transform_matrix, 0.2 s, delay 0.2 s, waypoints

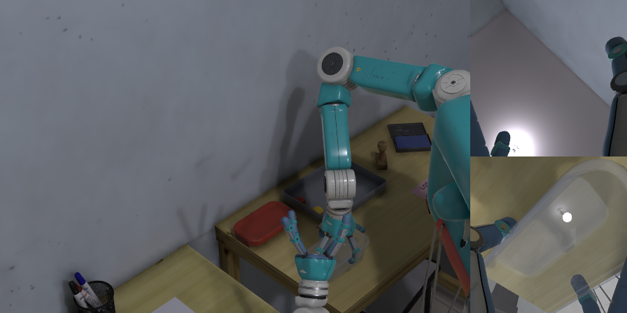R 299 -276 47, 0 1 -100, -62 78 1, 77, tips 0 -46 122, 96 0 109, 0 44 123, -95 0 110. L 392 -29 374, -15 -63 76, 66 -64 -40, 126, tips 0 73 123, 96 0 109, 0 -73 123, -96 0 108. Camera 597 1179 1402, -3 -81 -58, -100 7 -5
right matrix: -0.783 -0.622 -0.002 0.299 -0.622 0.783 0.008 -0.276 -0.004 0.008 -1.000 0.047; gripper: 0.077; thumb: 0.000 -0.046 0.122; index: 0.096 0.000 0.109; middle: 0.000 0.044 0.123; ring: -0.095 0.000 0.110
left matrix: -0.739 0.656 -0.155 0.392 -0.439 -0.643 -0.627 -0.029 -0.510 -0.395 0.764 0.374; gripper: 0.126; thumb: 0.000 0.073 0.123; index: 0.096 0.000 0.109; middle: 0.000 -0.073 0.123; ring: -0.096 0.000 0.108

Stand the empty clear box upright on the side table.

right matrix: -0.784 -0.621 0.001 0.299 -0.621 0.784 0.001 -0.276 -0.002 0.000 -1.000 0.049; gripper: 0.109; thumb: 0.000 -0.065 0.122; index: 0.097 0.000 0.107; middle: 0.000 0.063 0.123; ring: -0.098 0.000 0.108
left matrix: -0.740 0.655 -0.154 0.392 -0.439 -0.643 -0.627 -0.029 -0.510 -0.396 0.764 0.375; index: 0.094 0.000 0.110
